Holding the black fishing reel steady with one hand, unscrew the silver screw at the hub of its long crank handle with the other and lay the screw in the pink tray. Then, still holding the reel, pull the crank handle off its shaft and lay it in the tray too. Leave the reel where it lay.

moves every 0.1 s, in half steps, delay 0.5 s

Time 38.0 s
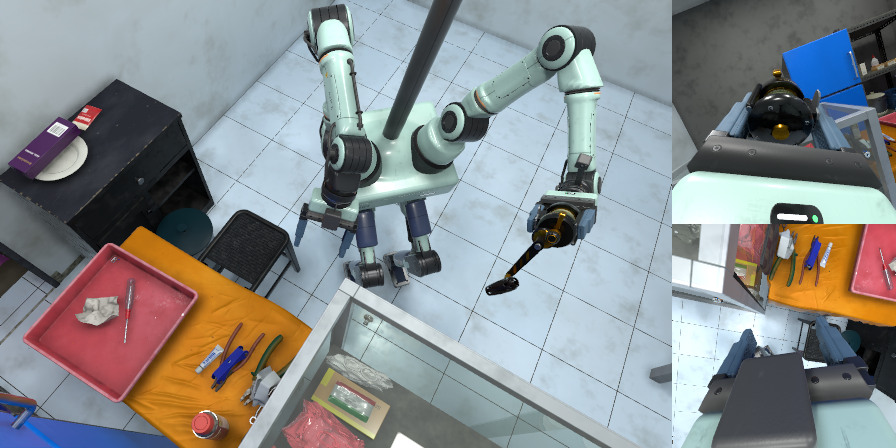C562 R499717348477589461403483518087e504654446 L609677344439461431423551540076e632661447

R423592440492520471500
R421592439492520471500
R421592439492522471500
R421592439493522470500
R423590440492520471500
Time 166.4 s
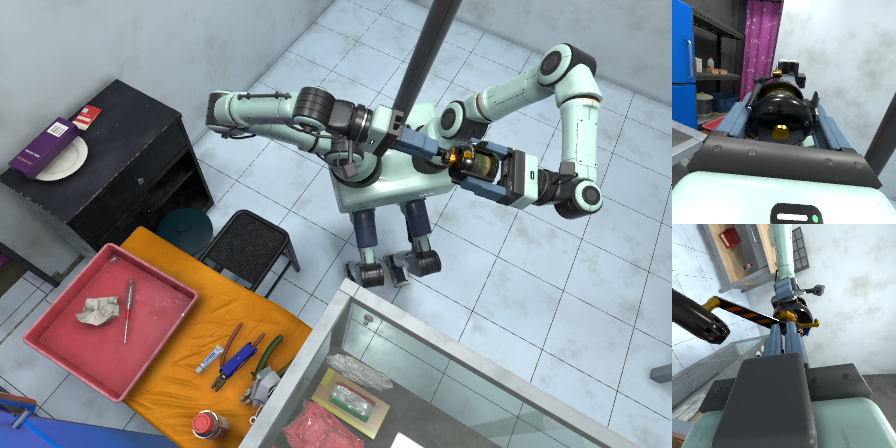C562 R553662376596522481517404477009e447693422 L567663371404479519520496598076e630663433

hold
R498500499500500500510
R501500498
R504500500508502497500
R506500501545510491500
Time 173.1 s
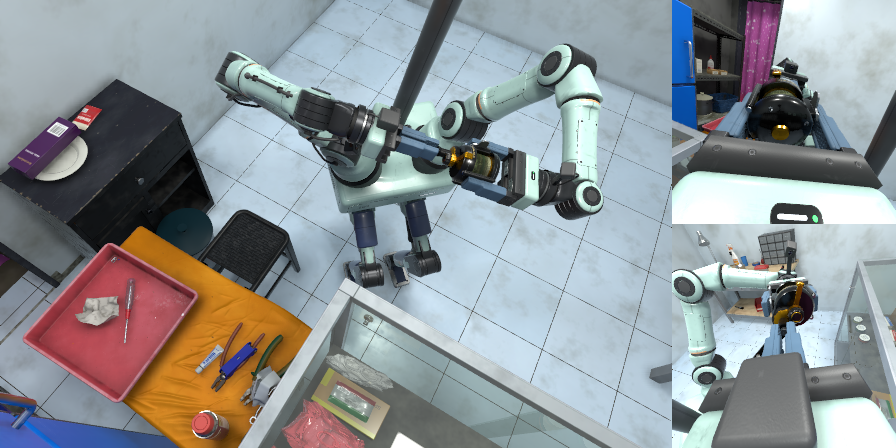C562 R554662376596522482484488402010e454681439 L567663370404478519520496598076e630663433

R496500500429486514500
R495500502
R495500502490498502500
hold
hold
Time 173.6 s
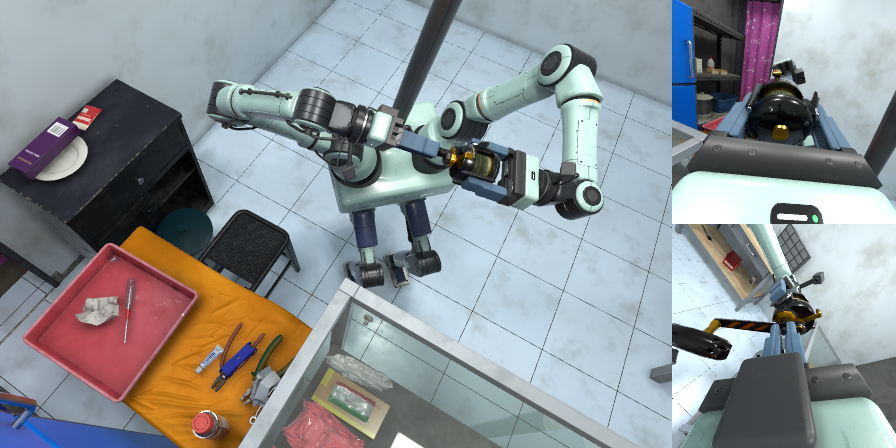C562 R554662376596522482512411456010e448690427 L567663370404478519520496598076e630663433

hold
hold
R500500500502500501510
R503500499509502500500
R504500500545510491500
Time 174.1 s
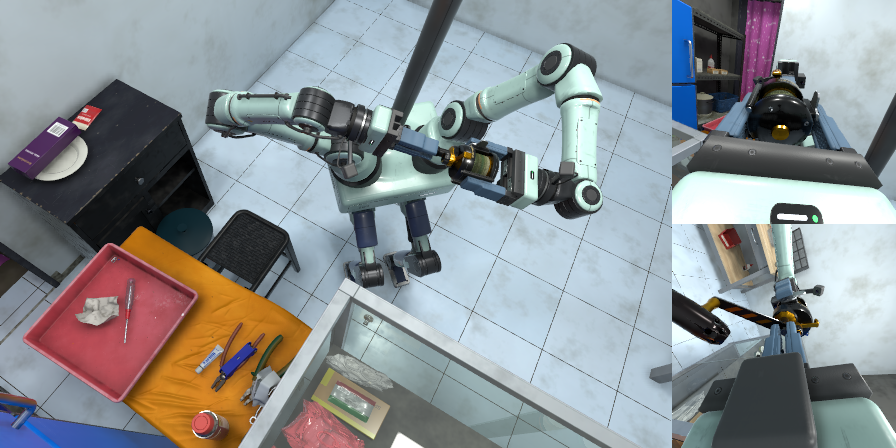C562 R553662376596521481517404477010e447693423 L567663371404479519520496598076e630663433

R504500500587520483500
R502500501617526475500
R502500501631530473500
R500500500634530473500
R500500500636530473500
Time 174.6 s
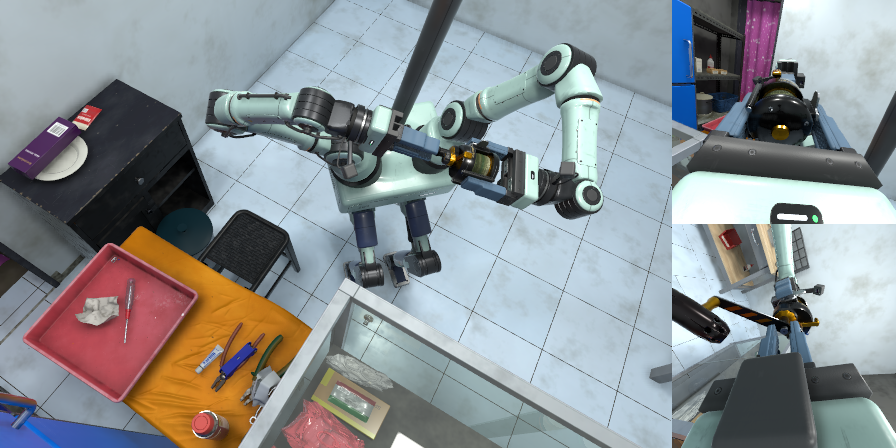C562 R553662376596522481517405475020e447693423 L567663371404479519520496598076e630663433

R500500500636530473500
R500498500637530472500
R500498500637530472500
R500500500636530473500
R500500500634530473500
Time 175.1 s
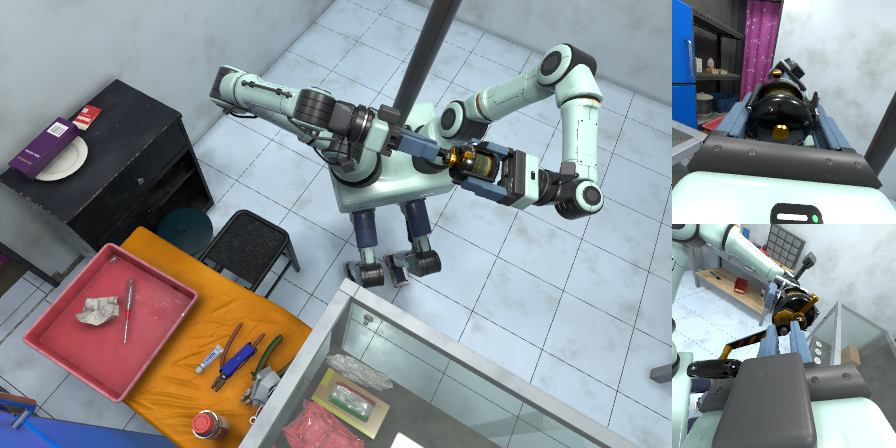C562 R554662376596521481492456411020e450686433 L567663370404479519520496598076e630663433

R500500500634530473500
R502500501636530473500
R500500500637530472500
R500498500637530472500
R499500502636530473500
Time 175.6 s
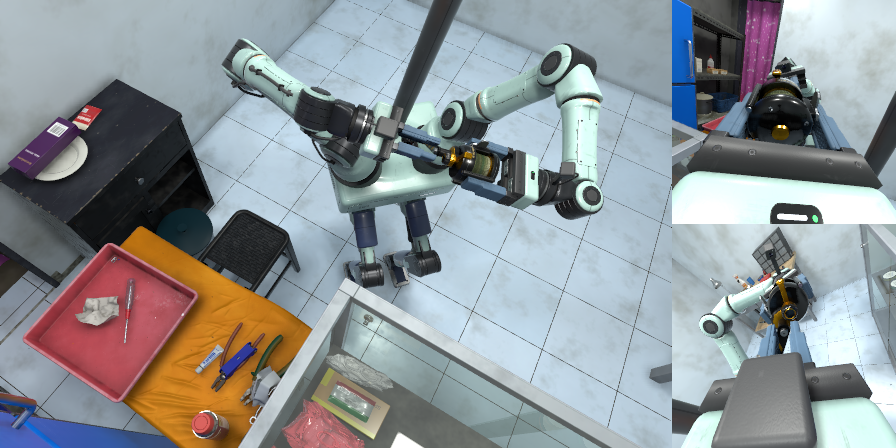C562 R553662376596522481472552419020e458678444 L567663370404479519520496598076e630663433

R499500502636530473500
R500500500636530473500
R500500500636532473500
R500500500636530473500
R500500500637530472500
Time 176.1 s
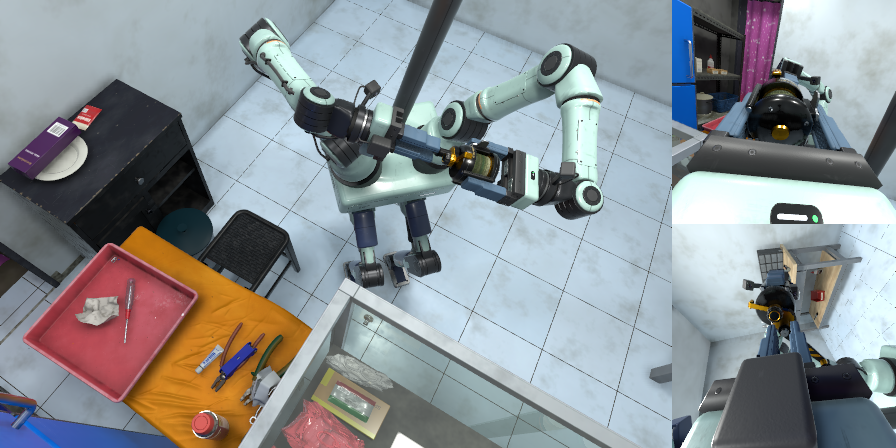C562 R554662376596521481479598505020e467671453 L567663370404479519520496598076e630663433

R500500500637530472500
R500500500637532472500
R502500501629530474500
R500500500592522481500
R500500500
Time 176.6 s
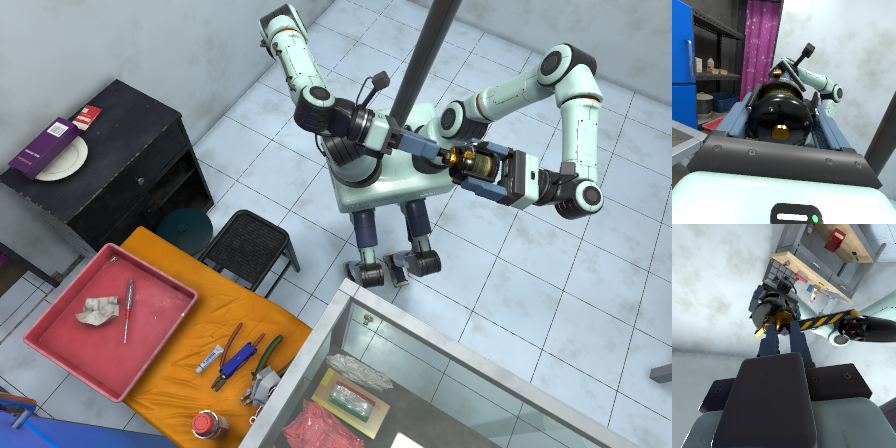C562 R553662376596522481505550586020e478665458 L567663370404479519520496598076e630663433

R500498500518504495500
hold
R500500500
hold
hold
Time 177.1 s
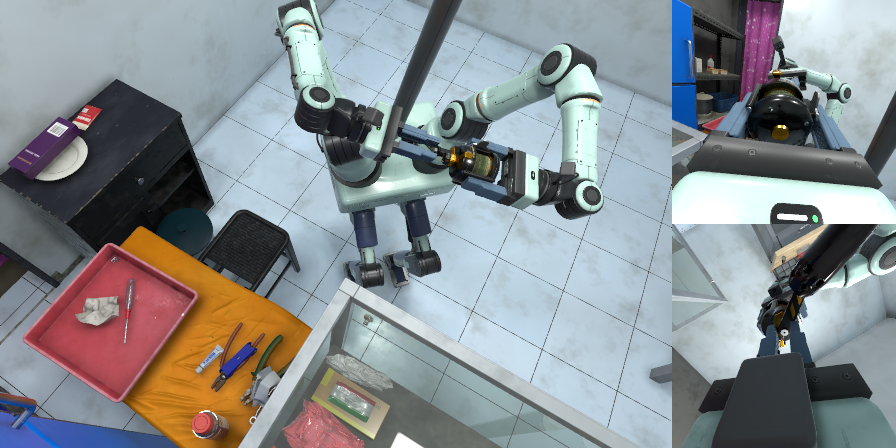C562 R554662376596521481526466590020e487662461 L567663371404479519520496598076e630663433

R500500500500500500480
hold
hold
hold
hold
hold
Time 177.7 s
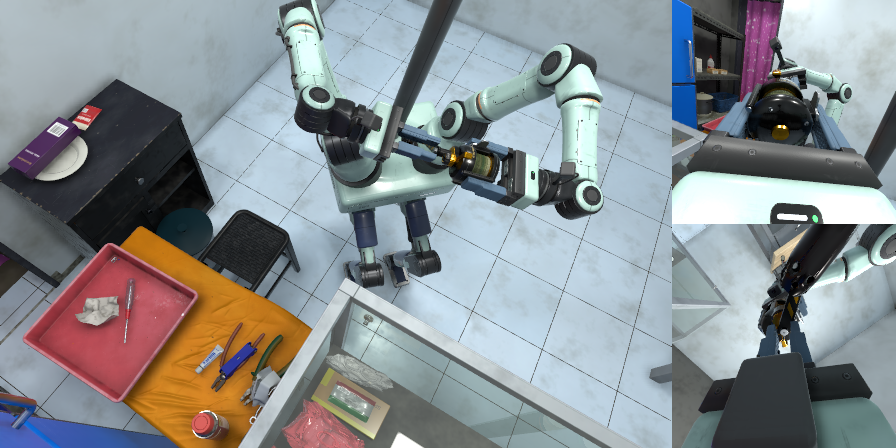C562 R554662376596521481526462589020e488662461 L567663370404479519520496598076e630663433

hold
R500500500472494506500
R500500500430484515500
R500500500393476523500
R500500500373470527500
R500500500366470527500
R500500500364470527500
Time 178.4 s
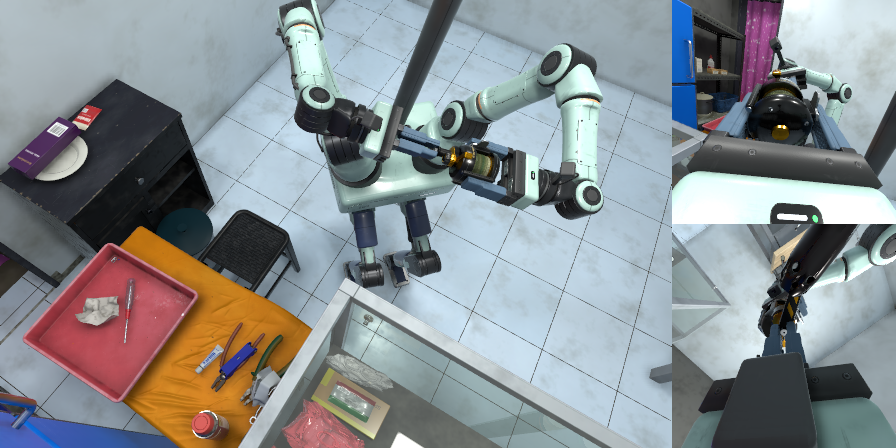C562 R554662376596521481526462589010e488662461 L567663370404479519520496598076e630663433

R500500500364470527500
R500500500363470528500
R500500500363470528500
R500500500363470528500
R500500500363470528500
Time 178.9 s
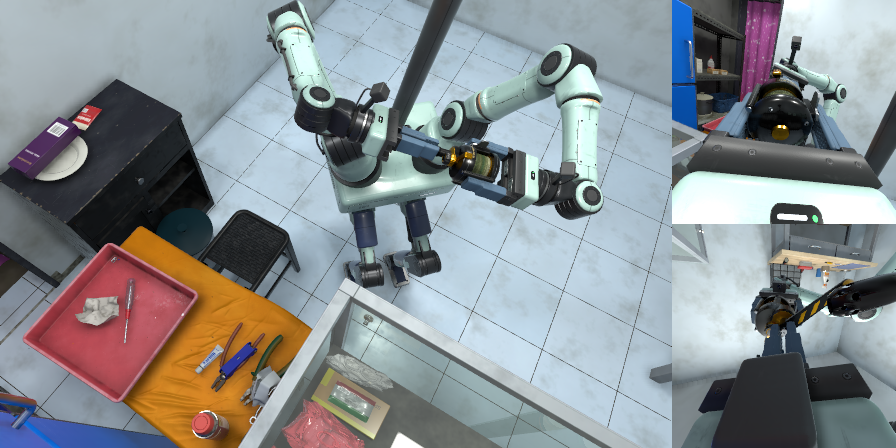C562 R554662376596522481512530595010e481664459 L567663370404478519520496598076e630663433

R498500499363470528500
R500500500363470528500
R501500498363470528500
R501500498363470528500
R501500498363470528500
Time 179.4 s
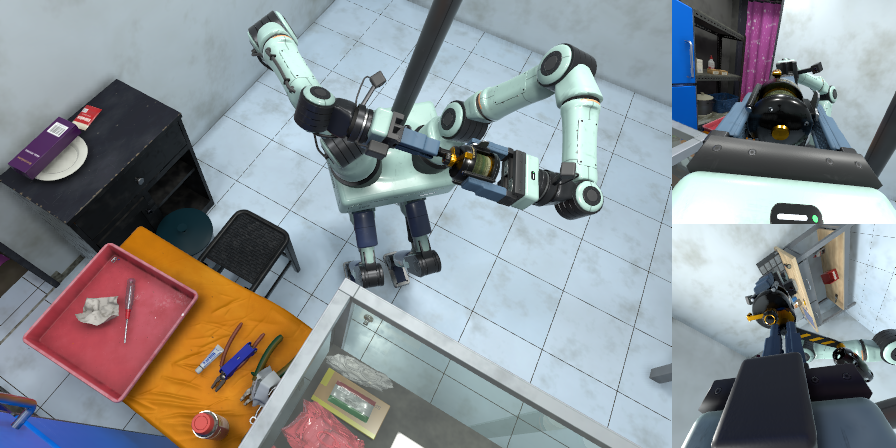C562 R554662376596521481484595527010e471669455 L567663370404478519520496598076e630663433

R500500500364470527500e453540450
R500500500364470527500
R500500500364470527500
R501500498363470528500
R501500498363470528500
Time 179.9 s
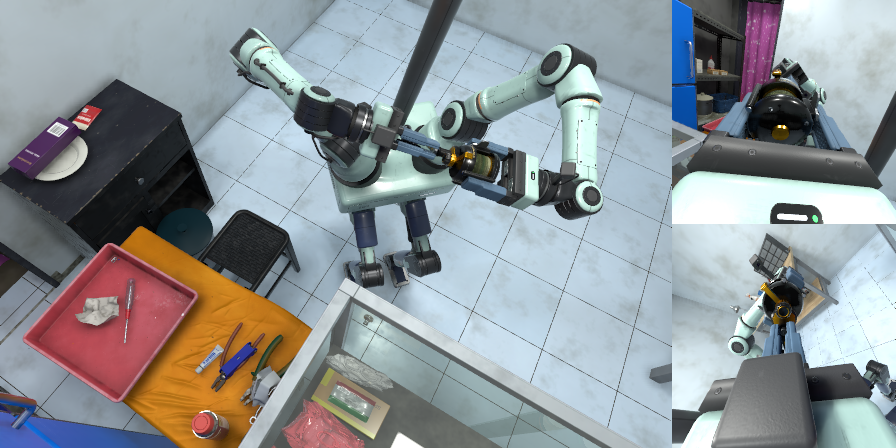C562 R554662376596521481471568433010e461675448 L567663370404478519520496598076e630663433

R501500498363470528500
R500500500364470527500
R500500500364470527500
R500500500392476520500
R496500500434486512500
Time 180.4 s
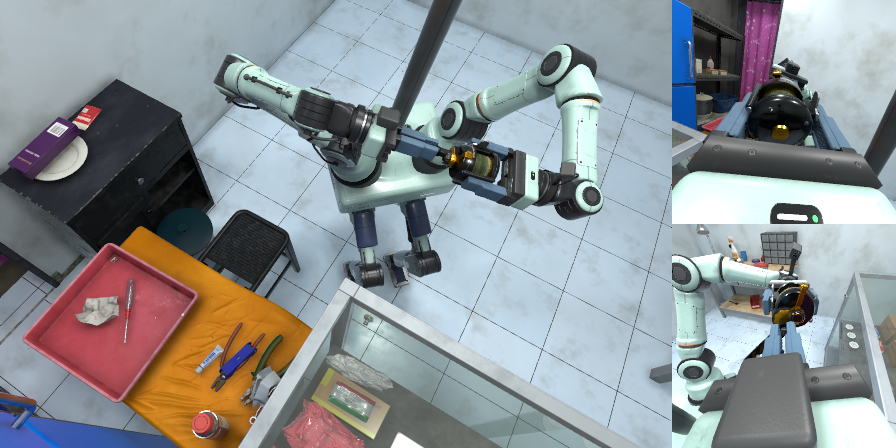C562 R553662376596521481487476404010e452683437 L567663370404478519521496598076e630663433

R495500502
hold
hold
hold
hold
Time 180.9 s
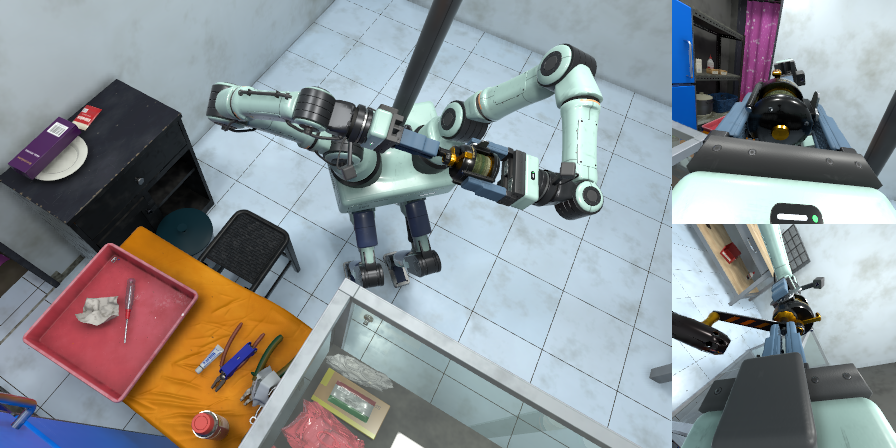C562 R553662376596521481514407465010e447691425 L567663370404478519521496598076e630663433

hold
R500500500502500501510
R503500499507502499509
R503500499544510493500
R503500499586520484500
R502500501619526476500
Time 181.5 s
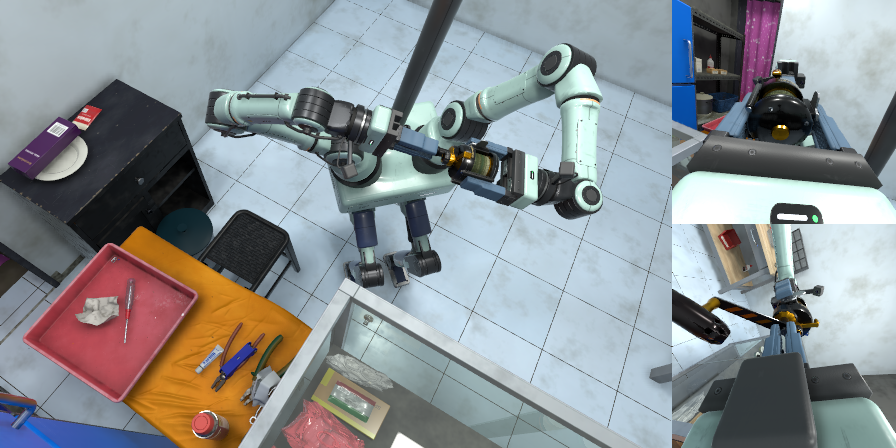C562 R553662376596521481516404477010e447693423 L567663371404479519520496598076e630663433

R500500500631530473500
R500500500634530473500
R500500500636530473500
R502500501636530473500
R500500500636530473500
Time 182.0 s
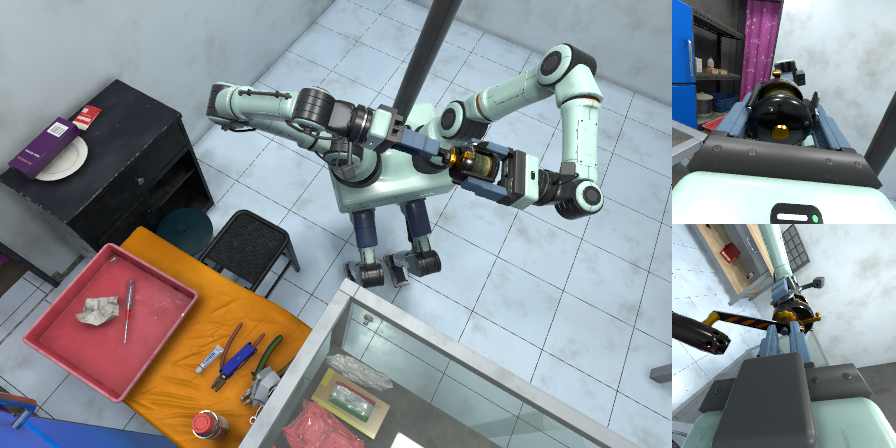C562 R553662376596522481509414450019e448691426 L567663370404479519520496598076e630663433

R500498500636530473500
R500498500637530472500
R500498500637530472500
R500500500637532472500
R500500500636530473500
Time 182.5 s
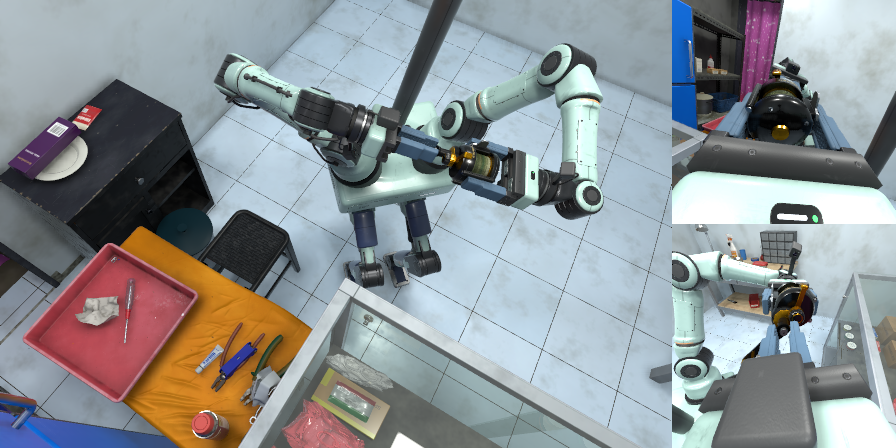C562 R553662376596522481482494402019e453682438 L567663370404479519520496598076e630663433

R500500500634530473500
R500500500634530473500
R500500500636530473500
R502500501636530473500
R500500500637530472500
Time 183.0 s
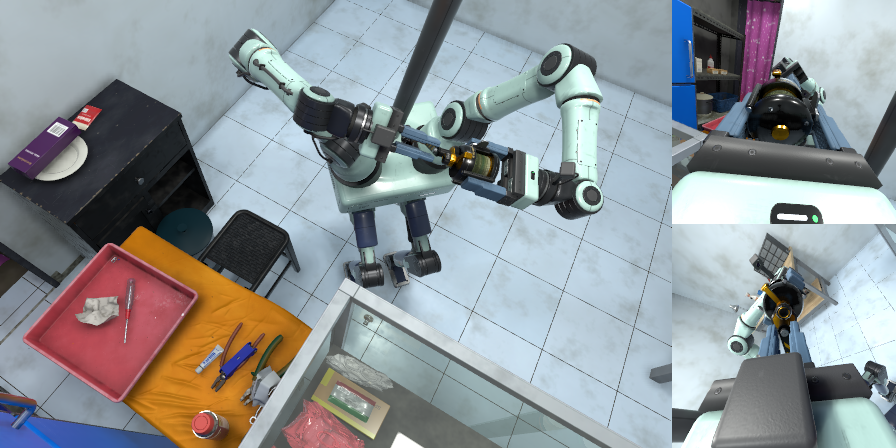C562 R553662376596521481472580448019e462674448 L567663370404479519520496598076e630663433

R500500500637530472500
R500500500637530472500
R500500500636530473500
R500500500636530473500
R500500500636530473500
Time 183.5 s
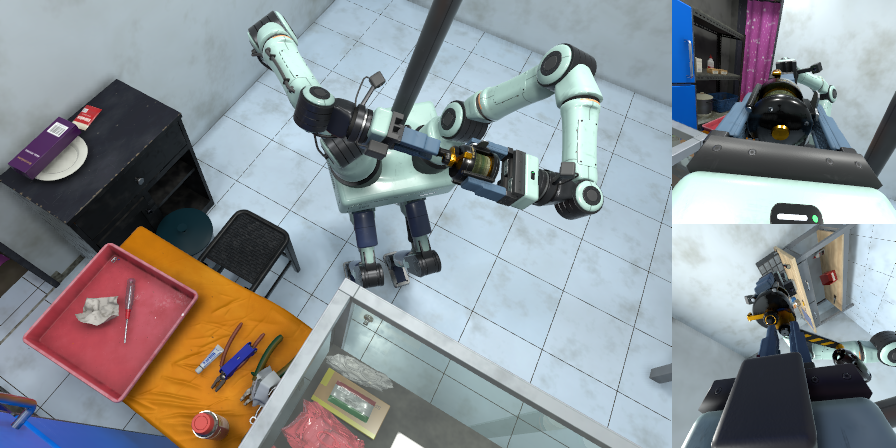C562 R553662376596522481488589543019e472668455 L567663370404479519520496598076e630663433

R499498502629530474500
R500500500592522481500
R500500500550512489500
hold
R500500500
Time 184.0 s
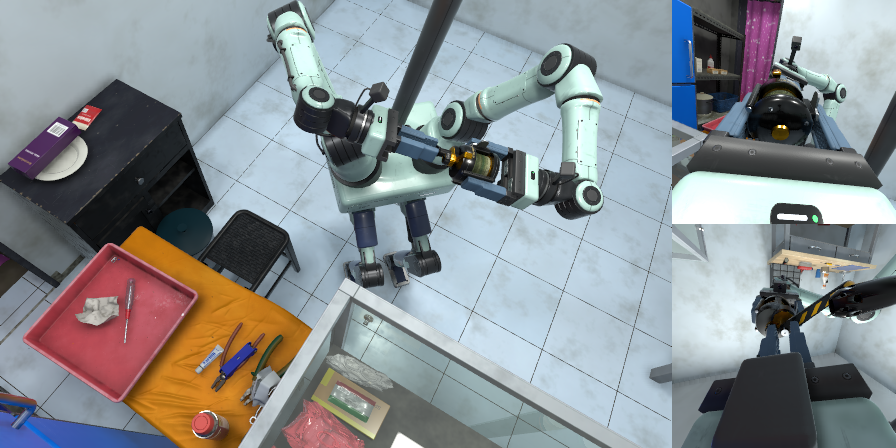C562 R553662376596521481516513598019e482664459 L567663370404479519520496598076e630663433

hold
hold
hold
R500500500500500500481
hold
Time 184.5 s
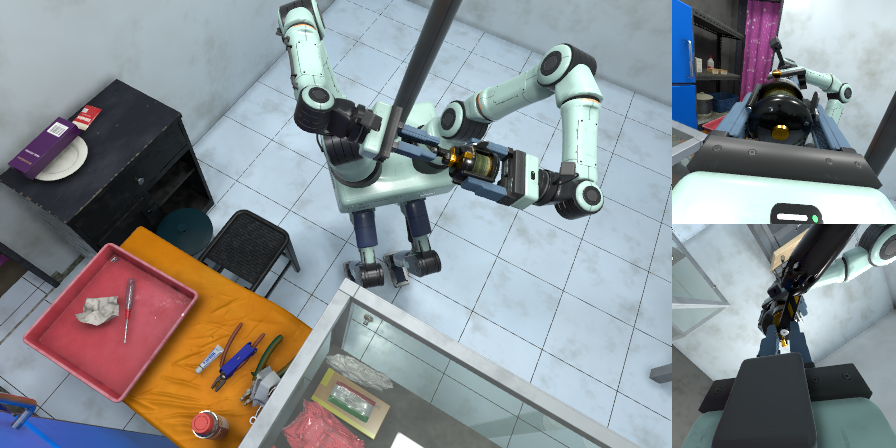C562 R553662376596521481526462589019e488662461 L567663370404479519520496598076e630663433

hold
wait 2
R500500500472494506500
R500500500430484515500
R500500500393476523500
R500500500373472527500
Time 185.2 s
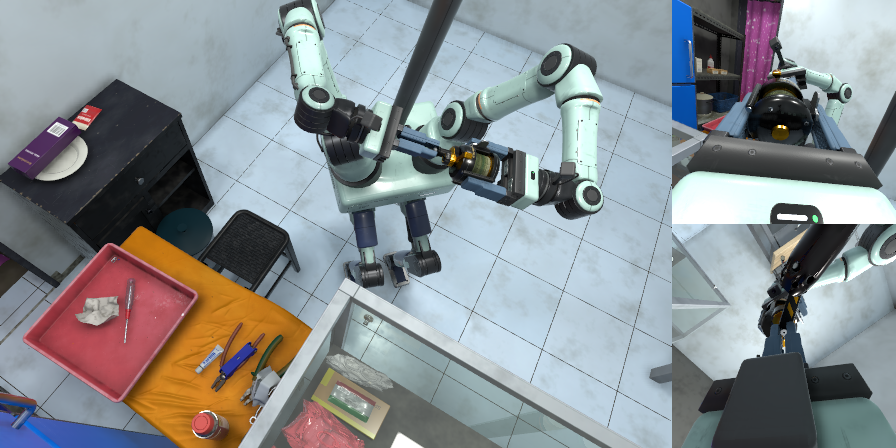C562 R553662376596521481526462589009e488662461 L567663370404479519520496598076e630663433

R500500500366470527500
R500500500364470527500
R500500500364470527500
R498500499364470527500
R500500500363470528500
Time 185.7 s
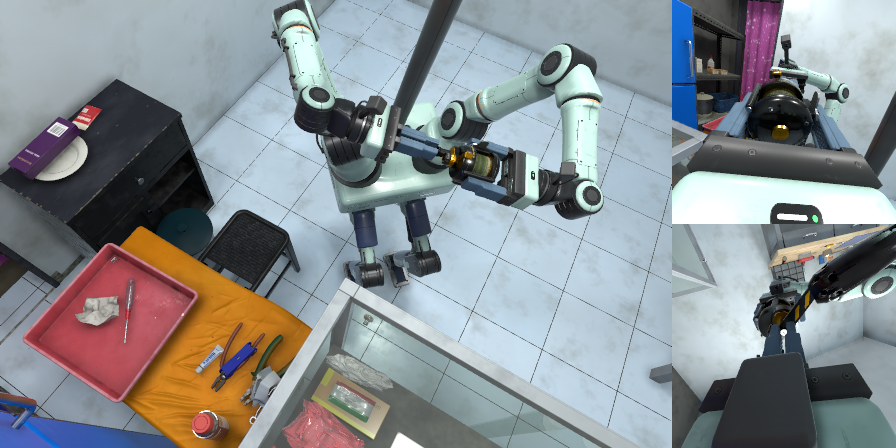C562 R553662376596522481519501598009e485663460 L567663370404478519520496598076e630663433

R500500500363470528500
R500500500363470528500
R500500500363470528500
R500500500363470528500
R498500499363470528500
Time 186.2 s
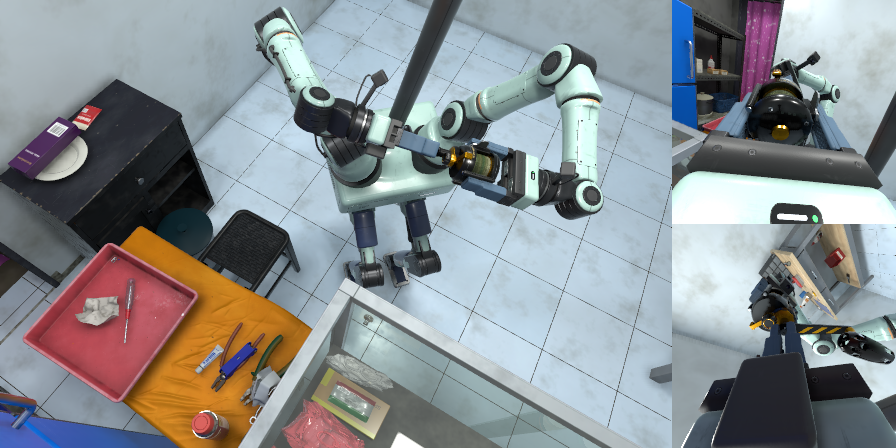C562 R553662376596521481492584554009e475667457 L567663370404478519520496598076e630663433

R500500500364470527500
R501500498364470527500
R501500498364470527500
R501500498363470528500
R500500500363470528500
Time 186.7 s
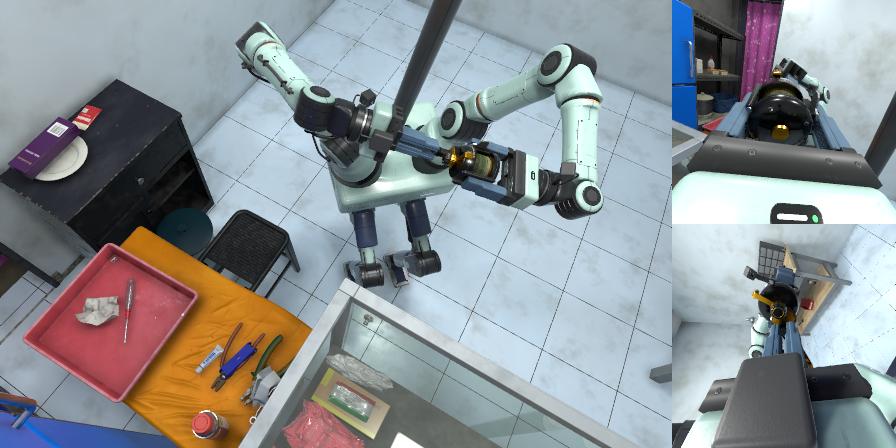C562 R553662376596522481472586458009e465672451 L567663370404478519520496598076e630663433

R500500500363470528500
R500500500364470527500
R501500498364470527500
R501500498364470527500
R501500498364470527500
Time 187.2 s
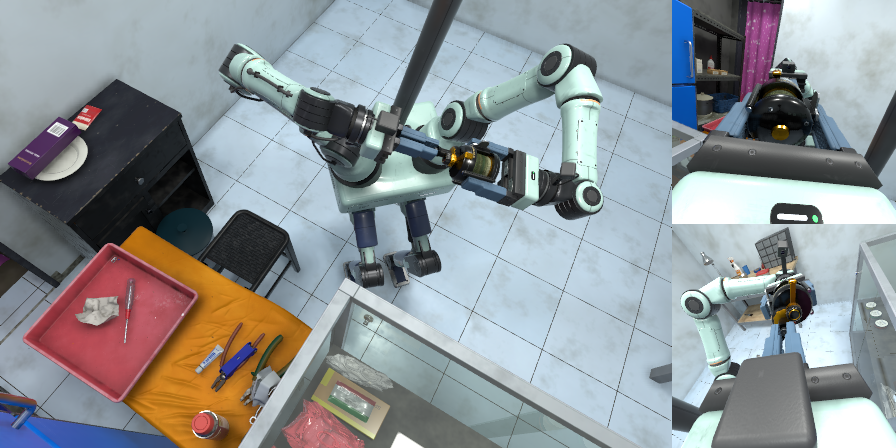C562 R553662376596521481480506402009e456679442 L567663370404478519520496598076e630663433

R500500500391476522500
R495500502433486514500
hold
R495498502
hold
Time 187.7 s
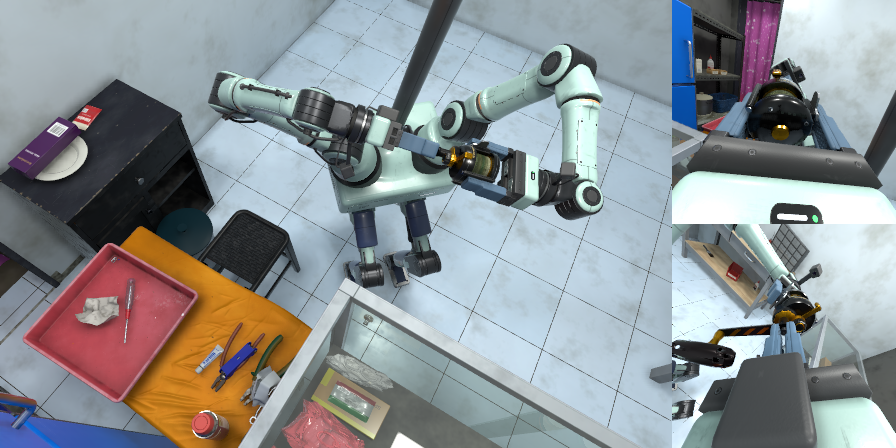C562 R553662376596521481506420441009e449687431 L567663370404478519520496598076e630663433

hold
R497500501500500500500
hold
hold
hold
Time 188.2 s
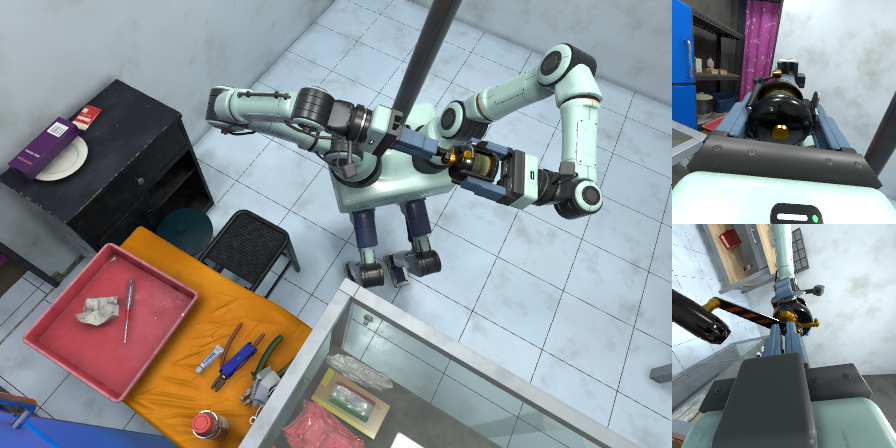C562 R553662376596521481517404477009e447692424 L567663371404479519520496598076e630663433

hold
hold
hold
hold
hold
hold
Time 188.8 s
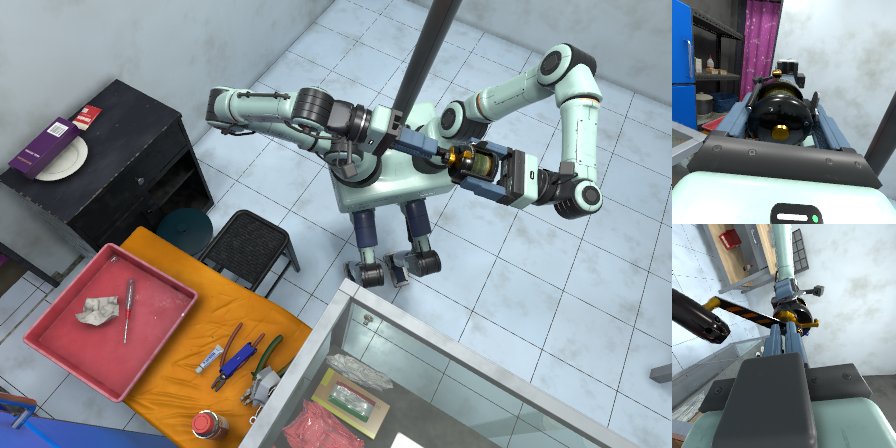C562 R553662376596521481517404477009e447692424 L567663371404478519521496598076e630663433

hold
hold
hold
hold
hold
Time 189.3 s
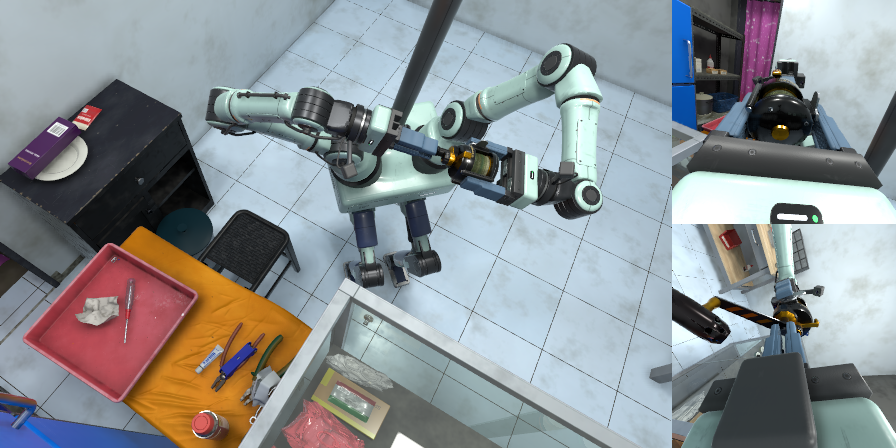C562 R553662376596521481517404477009e447692424 L567663371404479519521496598076e630663433

hold
hold
hold
hold
hold
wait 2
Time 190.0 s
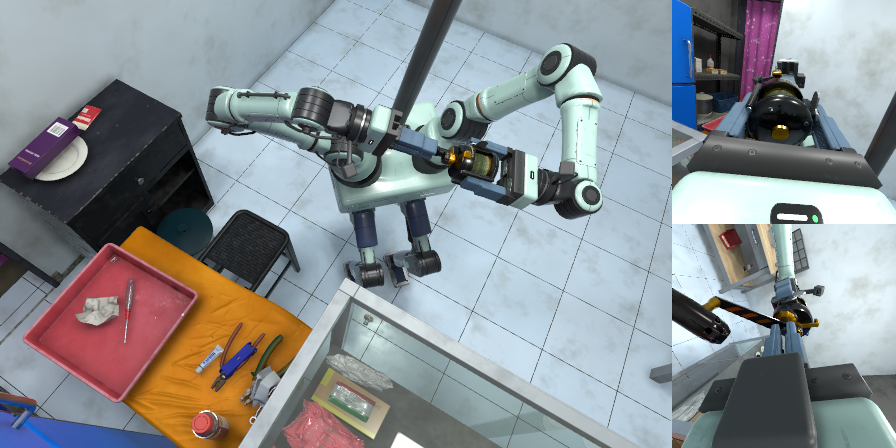C562 R553662376596521481517404477009e447692424 L567663371404479519520496598076e630663433

hold
hold
hold
hold
hold
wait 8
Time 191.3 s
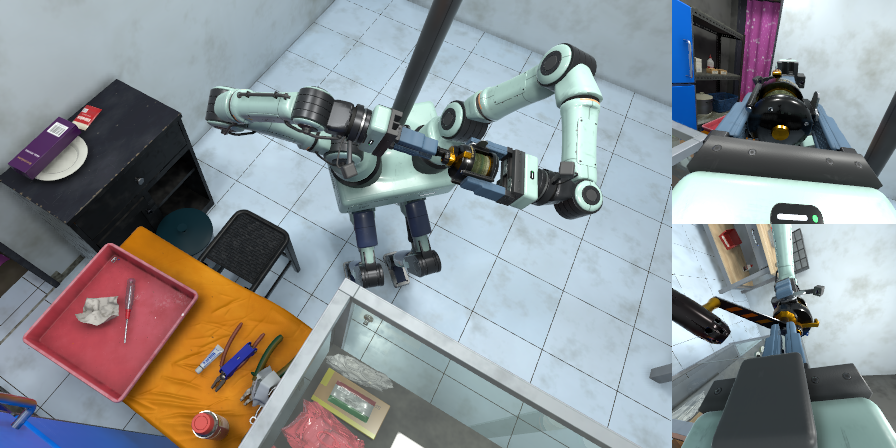C562 R553662376596521481517404477009e447692424 L567663371404479519521496598076e630663433

hold
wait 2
R500500500500500500510
R503500499507502499500
R503500499545510491500
R503500499587520483500
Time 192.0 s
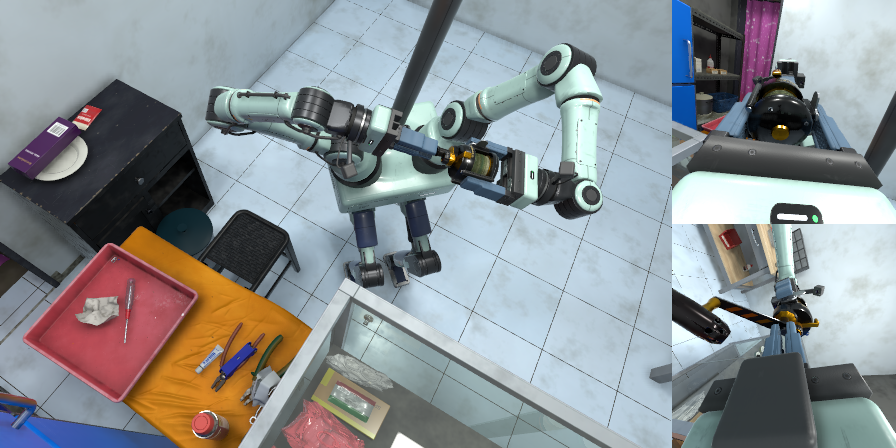C562 R553662376596521481517404477009e447692424 L567663371404479519521496598076e630663433

R502500501619526476500
R502500501631530473500
R502500501636530473500
R500500500636530473500
R500500500636530473500
R500500500634530473500
